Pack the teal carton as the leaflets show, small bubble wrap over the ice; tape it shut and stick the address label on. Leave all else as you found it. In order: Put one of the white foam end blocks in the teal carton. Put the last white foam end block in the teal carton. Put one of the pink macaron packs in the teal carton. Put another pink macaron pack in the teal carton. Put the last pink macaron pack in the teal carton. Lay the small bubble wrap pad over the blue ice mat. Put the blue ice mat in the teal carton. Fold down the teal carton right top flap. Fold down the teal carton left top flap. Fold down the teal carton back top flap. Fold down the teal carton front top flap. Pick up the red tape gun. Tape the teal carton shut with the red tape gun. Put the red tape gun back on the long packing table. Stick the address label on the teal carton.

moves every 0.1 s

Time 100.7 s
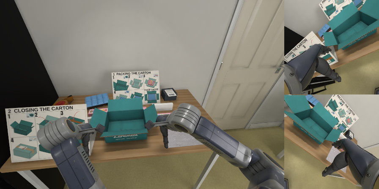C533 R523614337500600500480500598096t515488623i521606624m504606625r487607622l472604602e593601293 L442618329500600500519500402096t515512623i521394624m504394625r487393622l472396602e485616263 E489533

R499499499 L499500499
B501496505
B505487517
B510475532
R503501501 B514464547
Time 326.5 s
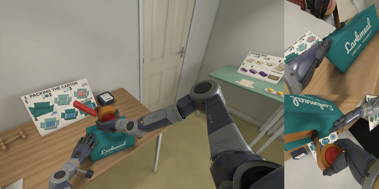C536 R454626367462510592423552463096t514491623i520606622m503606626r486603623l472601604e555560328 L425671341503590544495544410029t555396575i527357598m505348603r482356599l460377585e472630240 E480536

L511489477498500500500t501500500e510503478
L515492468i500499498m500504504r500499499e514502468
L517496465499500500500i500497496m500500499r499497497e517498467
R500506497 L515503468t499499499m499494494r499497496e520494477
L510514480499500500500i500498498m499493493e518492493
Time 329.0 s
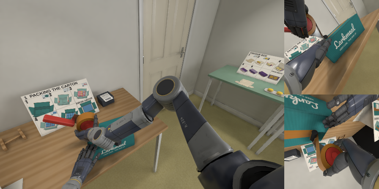C536 R429627356464509593434568468096t512490623i520605623m503606626r486603623l472601604e521555325 L433673325501587548496549413031t555396574i527355594m504345600r482354595l460377585e482629226 E480536

R477506487500500497500e481510494 Lm502515515
R476506487500499497500e480511493 Li500515515m502516515r501515514
R476506487500499498500e482512493 Li500516515m502516515
R478506487500500498500e484513493 Li500516515m502516515r501515514
R480505489499500498500e483510492 Li500516516m502516516
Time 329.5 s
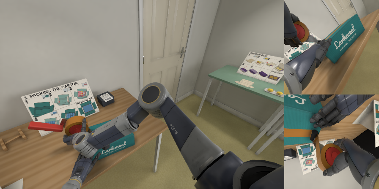C536 R416628350465508593440575471096t512490623i520605623m504606626r486603623l472601604e510559321 L433673325501587549496549413030t555396574i527355595m504346601r482355596l460377585e482629225 E480536

R484505491499500499500
R491504494 Lr501515514
Li500517515
Rt507534502i497479504m500479501r502491502 Li500518516m502516515
Li500517515
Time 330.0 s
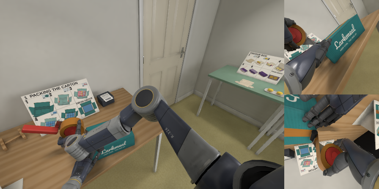C536 R412629348465508593442576472096t513491623i520606623m503606626r487603623l472601604e506560318 L433673325502587549496549413029t555396574i527356597m504346602r482355597l460377585e482629225 E480536

R497504497499499501500 Li500516514
R491504494500498501500 Lm502516514
R487503492500498501500
R487504492 Lm502515513
R490504496500500501500m502479501r502493501
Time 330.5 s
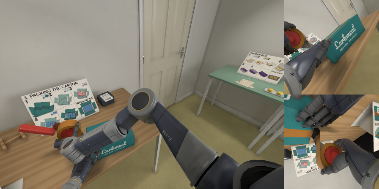C536 R408630345463508593443577471096t523491623i519608622m502607626r486602623l472601604e503561316 L433673325502587549496549413029t555396574i527356596m505347602r483355597l460377585e482629225 E480536

R492503497i499475505r503494501 Lm501515514
R495503497
R499504499t494533501
R504504502500499500500t493533501i499475505m502478501 Lr500514514
R507502503t492533501i500475505
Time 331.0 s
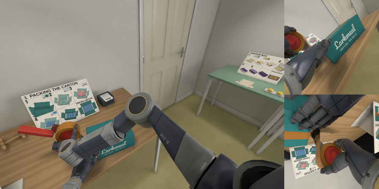C536 R407632344463508592443577471096t522493623i519608622m503607626r487602623l472601604e502564315 L433673325502587549496549413029t555396574i527356596m505347602r483355597l460377585e482629225 E480536

R508502504t492532501m502479501r503493501 Li499517515
R506504503
R505508503t492533501 Lr501515514
R504512503 Li499517515
R503514502t491533501m503478501
